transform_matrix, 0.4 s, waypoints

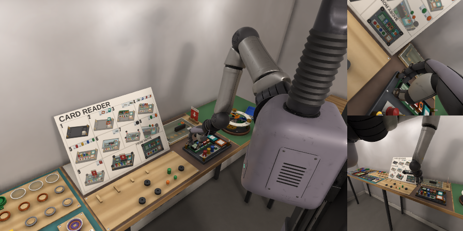R 315 -349 66, 0 0 -100, 87 -49 0, 21, tips 13 23 104, 20 56 105, 5 57 105, -8 34 55. Base. Camera 170 487 724, 25 -82 -52, -94 -32 6
matrix: 0.488 0.873 0.000 0.315 0.873 -0.488 -0.001 -0.349 -0.001 0.001 -1.000 0.066; gripper: 0.021; thumb: 0.013 0.023 0.104; index: 0.020 0.056 0.105; middle: 0.005 0.057 0.105; ring: -0.008 0.034 0.055
base: 0.000 0.000 0.000

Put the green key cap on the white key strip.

matrix: 0.487 0.873 0.001 0.382 0.873 -0.487 0.002 -0.210 0.002 0.000 -1.000 0.050; gripper: 0.022; thumb: 0.013 0.022 0.104; middle: 0.005 0.056 0.105
